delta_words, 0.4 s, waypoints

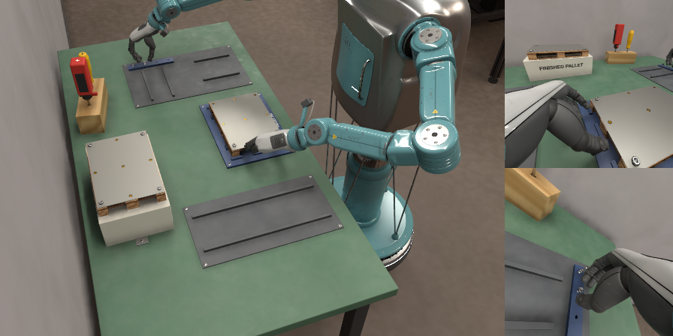R -376 982 1537, 0 100 1, -100 0 9, 21, tips 15 29 124, 24 65 125, 7 65 125. L 26 961 1063, -22 74 63, 94 0 33, 44, tips 15 -7 125, 15 -87 126, 7 -44 74. Base. Camera 1016, 0 70 71, 100 0 0

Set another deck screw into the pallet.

R left 1 down 10 near 1 close 12t500505500i500494500m500492500 L right 0 close 1t500500500i500500500m500500500 B500500500
